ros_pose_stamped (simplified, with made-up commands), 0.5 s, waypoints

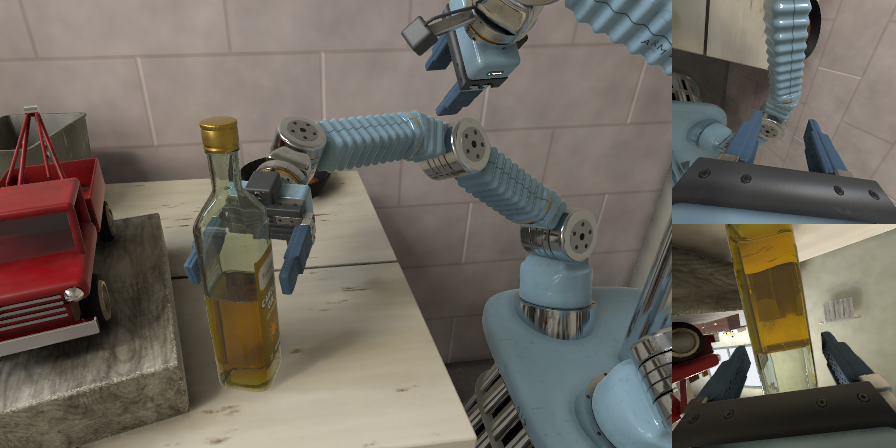R 635 247 872, 20 94 -26, -98 21 0, 90. L 395 42 1018, 16 -75 -64, 16 -62 77, 53. Camera 539 637 1132, -1 -88 -47, -100 1 -1
right_pose: {position: {x: 0.6346, y: 0.2473, z: 0.8722}, orientation: {x: -0.497, y: 0.619, z: 0.383, w: 0.473}}
right_gripper: {position: 0.0899}
left_pose: {position: {x: 0.3946, y: 0.0420, z: 1.0178}, orientation: {x: 0.900, y: 0.107, z: 0.039, w: 0.421}}
left_gripper: {position: 0.0535}

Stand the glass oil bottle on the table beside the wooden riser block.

right_pose: {position: {x: 0.6201, y: 0.1797, z: 0.8800}, orientation: {x: -0.500, y: 0.619, z: 0.379, w: 0.471}}
left_pose: {position: {x: 0.3946, y: 0.0417, z: 1.0180}, orientation: {x: 0.900, y: 0.108, z: 0.041, w: 0.421}}
